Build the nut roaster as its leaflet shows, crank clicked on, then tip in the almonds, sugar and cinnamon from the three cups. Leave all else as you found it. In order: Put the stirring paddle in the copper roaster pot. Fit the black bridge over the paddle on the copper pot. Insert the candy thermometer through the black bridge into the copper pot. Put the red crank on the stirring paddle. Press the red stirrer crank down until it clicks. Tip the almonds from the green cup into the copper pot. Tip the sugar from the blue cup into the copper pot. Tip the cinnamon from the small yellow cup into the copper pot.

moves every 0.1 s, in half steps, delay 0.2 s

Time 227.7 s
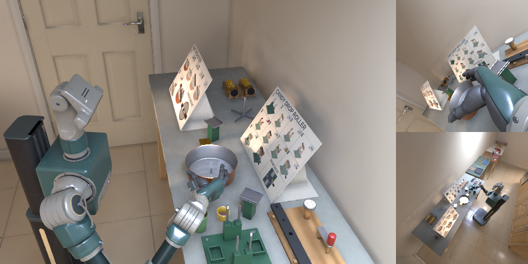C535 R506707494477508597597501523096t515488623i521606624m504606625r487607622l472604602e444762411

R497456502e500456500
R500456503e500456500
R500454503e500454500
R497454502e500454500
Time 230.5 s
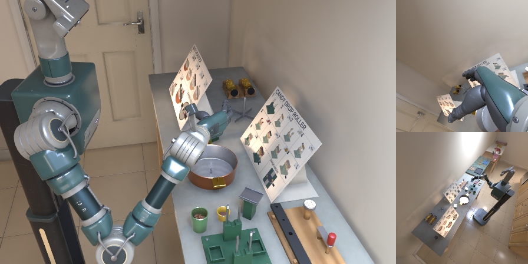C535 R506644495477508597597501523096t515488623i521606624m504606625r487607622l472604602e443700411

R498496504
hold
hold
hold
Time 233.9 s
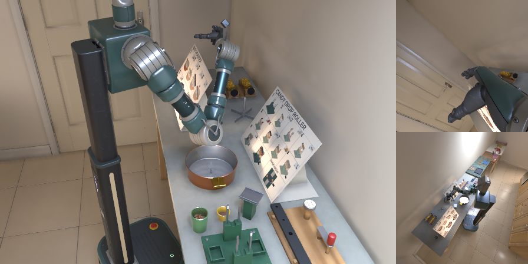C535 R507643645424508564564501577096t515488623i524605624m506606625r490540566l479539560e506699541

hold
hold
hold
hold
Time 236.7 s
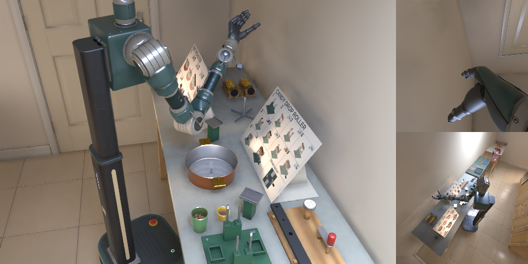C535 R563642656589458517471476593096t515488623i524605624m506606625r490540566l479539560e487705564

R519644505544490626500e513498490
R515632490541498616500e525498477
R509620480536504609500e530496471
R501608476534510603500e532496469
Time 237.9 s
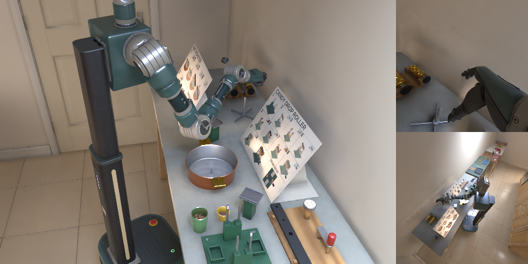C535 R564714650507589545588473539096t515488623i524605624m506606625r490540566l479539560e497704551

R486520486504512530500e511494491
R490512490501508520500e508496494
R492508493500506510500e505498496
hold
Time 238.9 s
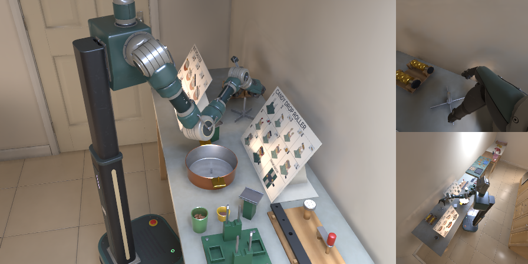C535 R561720646487586549596499527096t515488623i524605624m506606625r490540566l479539560e499703549

R496498501
R496498501
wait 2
R497530500t500503501i500494501m500497500e512496486
R497560500t500509501i500488501m500491500e511498478
R499572498t500512501i500486501m500488500
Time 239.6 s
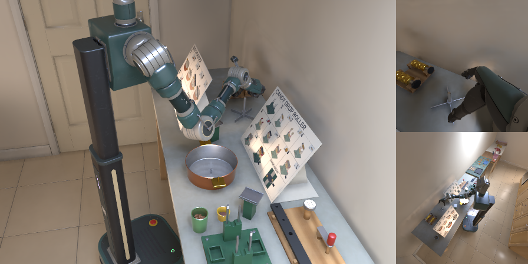C535 R560720646487586549596499527096t515488623i524605624m506606625r490540566l479539560e499703548

R497560500t500511500i500488500m500488500
R496548501500500500500t500511500i500489500m500488500
R496538501t500511500i500496500m500489500
R497522500t500507500i500496500m500495500
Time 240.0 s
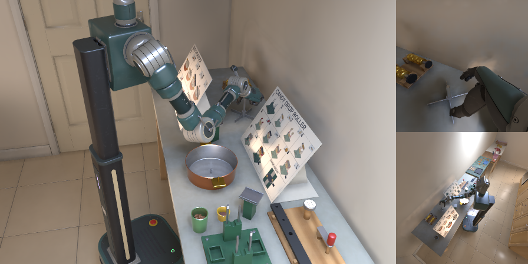C535 R560733646487587548596499527075t515501624i524589626m506593625r490540566l479539560e498704545

R497508500t500501500i500500499
Rt500514499i499491499m500494499r500500499l500500499
Rt500502500i500499500m501498500r499500500
Rt501516499i499492500m500492499r500500499
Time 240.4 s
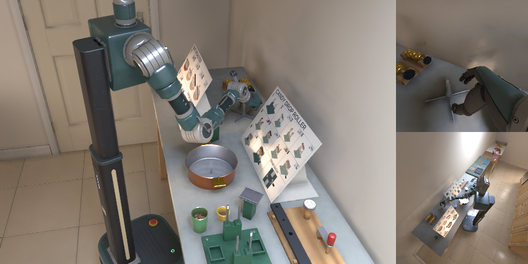C535 R560737646487587548596499527062t515508624i524584625m506586625r490540566l479539560e498704546

R496508508t500499500i500497500m500497500r500500501e507496502
R495524519t500503500i500495500m500495500l501500500e516490508
R493538526t499501500i501496500m500496500e520488512
R494542528e520488515
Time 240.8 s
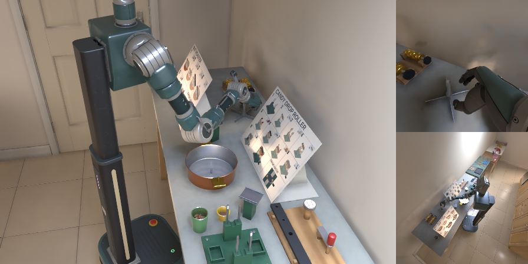C535 R560738647487586548596499527044t516519624i523577625m506579625r490540566l478539559e499703546

R493542526t500499500i500501500m500500501e513492520
R493540523t500504500i500498500m500498500r500500499e503496523
R492534519t500501500i500499500r500500499
R493526513t500503500i500498500
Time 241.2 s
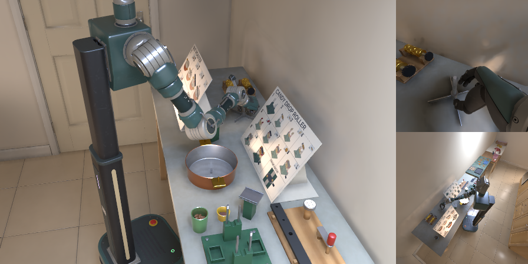C535 R559747653487587548596500527041t515519624i524575625m506576625r490540566l479539559e501702550

R496516508t501509498i499495499m500495499r500501498l500501498
Rt500501500i500499500m500499500r500500501l500500501
Rt500497501i500501501r500500501l500500501
R497498500t499494501
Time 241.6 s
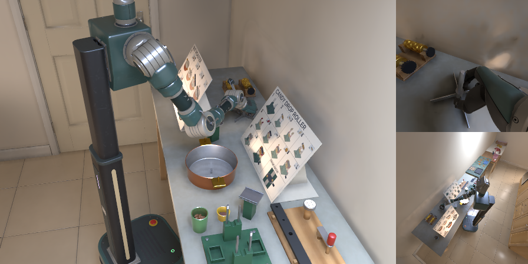C535 R559752655487586548596500527031t516525623i523571625m506572624r490540565l479539558e500702552

hold
Rt500503500i500496500m500498501
Rt500505500i500493499m500496500
Rt500505500m500496500
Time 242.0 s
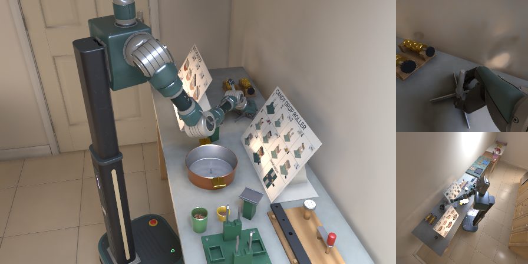C535 R559752655487587548596499527038t515520624i524573626m506573625r490540566l479539560e500702552

Rt500505500i500494500m500495500
Rt500504500i500496500m500495500
Rt500504500i500496500
Rt500504500i500495500m500495500
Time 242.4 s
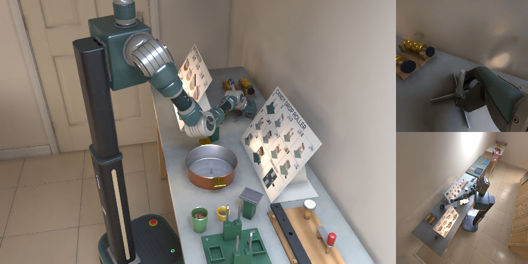C535 R559752655487587548596500527025t515526624i524566625m506568625r490540566l479539560e500702552

Rt500504500i500495500m500495500
Rt500504500i500501500m500495500
Rt500499500i500501500m500495500
Rt500506498i499495499m500498499r500500499l500500499
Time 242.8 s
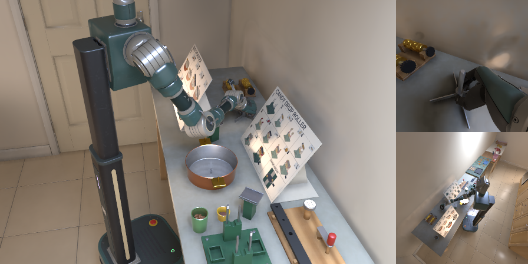C535 R559752655487586548596499527017t515530625i524562626m506562625r490540566l479539560e500702552

Rt501513496i499491498m500495497r500500497l500500497
Rt502519494i499490497m500494496l501500497
Rr500500497
R498498501i498491497m499493497r500500497l501501497
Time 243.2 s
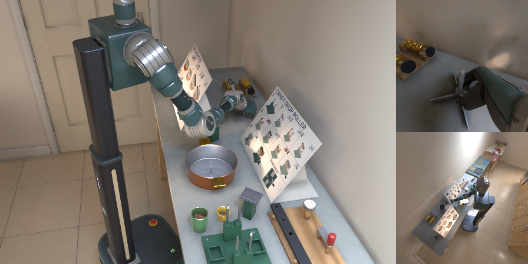C535 R559752655487586548596499527015t515531624i524561626m506561625r490540564l479539558e500702552

R498490501
R498482501r500500497
R498468501r500500497l500500498
R497458500
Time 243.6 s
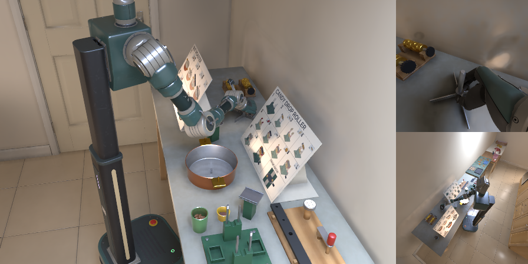C535 R559751655487587548596500527014t515532624i523561626m506560625r490540561l479540555e500702552

R497450500i499490497r500501497l500500498
R496448501
R497434502
R498418501m500494498r499501499l500501499e523486497
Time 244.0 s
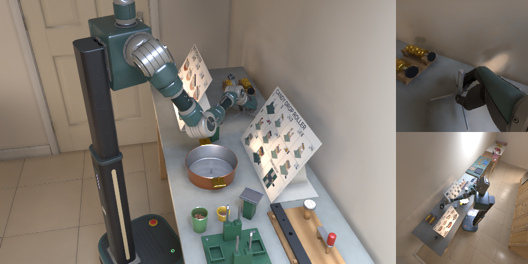C535 R559743655487587548596499527014t515532624i524561626m506560625r490540558l479540553e501701551

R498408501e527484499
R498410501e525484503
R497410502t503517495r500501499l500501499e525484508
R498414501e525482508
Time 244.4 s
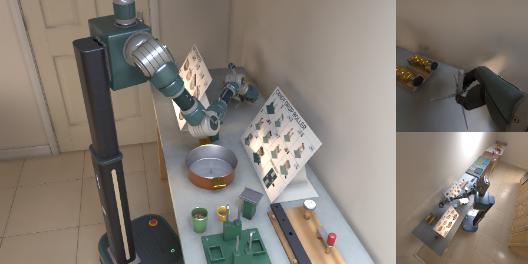C535 R559728655487587548596499527014t515532624i524561626m506560625r490541557l478541552e505699550

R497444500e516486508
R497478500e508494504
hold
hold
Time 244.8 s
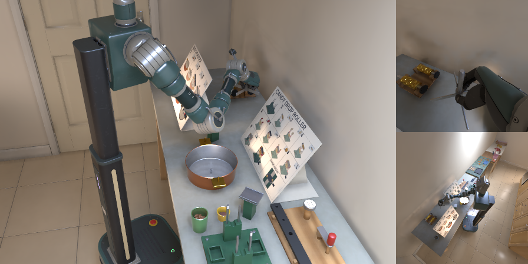C535 R559714655487587548596499527014t515532624i524561626m506560625r490542556l478542551e508697551

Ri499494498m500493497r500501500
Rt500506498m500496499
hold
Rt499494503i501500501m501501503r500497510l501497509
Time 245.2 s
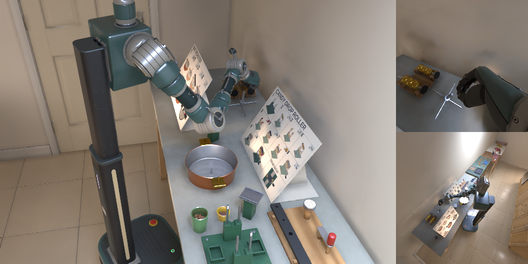C535 R559714655487586548596499527000t517544621i523554624m506553622r490543556l478542551e509697551

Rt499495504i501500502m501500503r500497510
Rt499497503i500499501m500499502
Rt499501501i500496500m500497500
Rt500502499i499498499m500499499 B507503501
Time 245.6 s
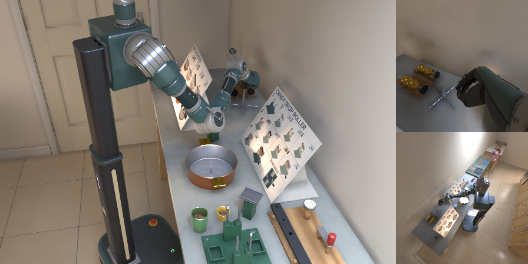C535 R559714655487586548596499527000t515540624i524554625m507553625r490540565l479539558e509697551

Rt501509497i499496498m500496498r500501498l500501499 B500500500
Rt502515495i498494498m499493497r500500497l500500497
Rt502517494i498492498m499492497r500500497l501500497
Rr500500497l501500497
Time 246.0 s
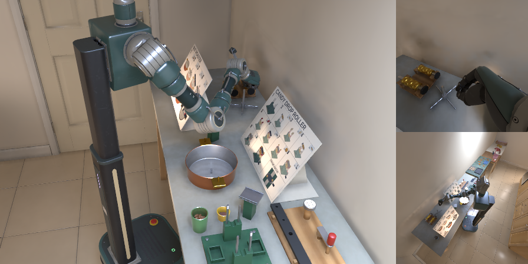C535 R560715657486587548596500527000t515542624i523551624m506551624r490540565l479539559e509697551

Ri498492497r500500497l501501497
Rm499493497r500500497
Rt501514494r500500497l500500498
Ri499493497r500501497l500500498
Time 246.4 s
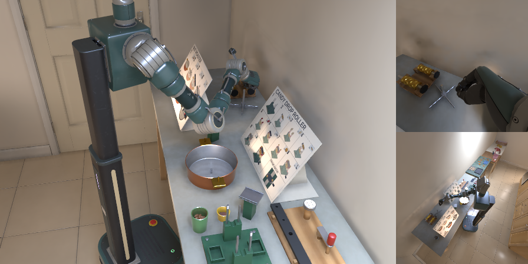C535 R559714655487587548596500527000t515544624i523551625m506550625r490540561l479540555e509697551

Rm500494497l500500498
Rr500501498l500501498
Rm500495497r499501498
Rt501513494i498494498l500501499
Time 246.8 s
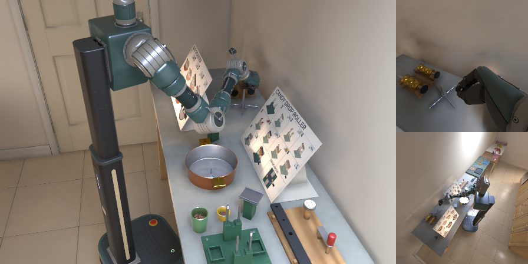C535 R559714655487586548596499527000t515544623i524550625m505549625r490541558l479540552e509697551

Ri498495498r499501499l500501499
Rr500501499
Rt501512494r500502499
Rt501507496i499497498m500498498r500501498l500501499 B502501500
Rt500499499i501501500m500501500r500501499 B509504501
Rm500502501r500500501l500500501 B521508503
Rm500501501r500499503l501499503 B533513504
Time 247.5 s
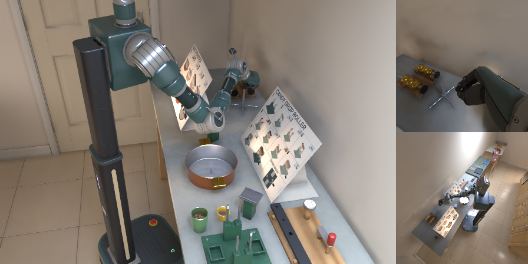C535 R559714655487586548596499527000t515544623i524550625m505549624r490543555l478542551e509697552

Rr500499504l501498503 B538515504
Rt500505498i499497499m500498499r500499503l501499503 B536514504
Rt500511496i498494498m500495497l500499501 B525510503
Rt501514495i497493498m500493497r500500499l500500499 B512505501
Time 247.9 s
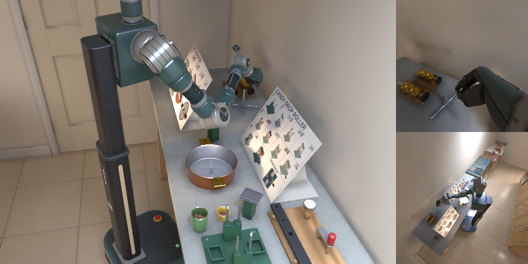C535 R566714668486587548596500528000t515542622i525552625m505551625r490542559l478541553e518697565

Rt500506499i499497499m500497499r500501497l500501498
Rt500499501i499500500m500500501
Rr500500499
Rr500499502l501499501
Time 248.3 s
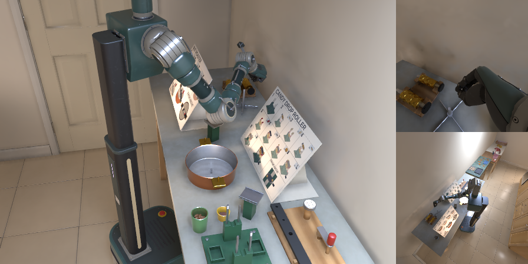C535 R568713673486586548596499529000t515545622i524550625m505550625r490542558l478541552e520697567

Rl501499502
Rr500500502
Rm501499499r500500502
Rl500500501
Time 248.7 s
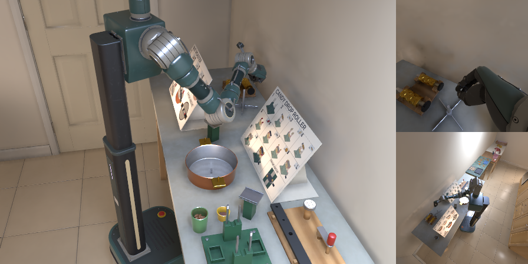C535 R569714673486587548596500529000t515543623i524551625m505551626r490541559l479540553e520697568

hold
hold
R493528501500476500500t500498500i500501500m500502500
R488558497500454500500t499485502i501513502m500515502r500500502l500500502
